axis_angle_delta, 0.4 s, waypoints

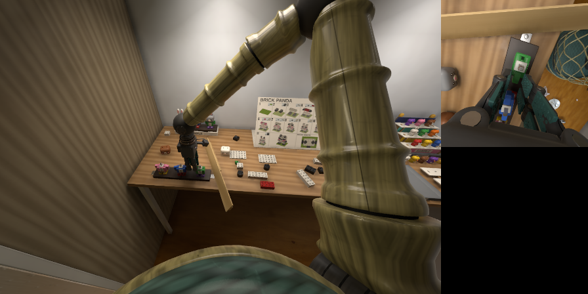R 627 -29 842, 0 -1 -100, -94 35 0, 23. Base. Head -16 41. Camera 131 -24 1376, 72 -21 -66, -28 -96 0

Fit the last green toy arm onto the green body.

position: 0.3 -4.1 4.8; rotation: -0.01 0.00 -1.00 6.3; gripper: 3.0
base: 0.0 0.0 0.0
head: 0.2 0.0
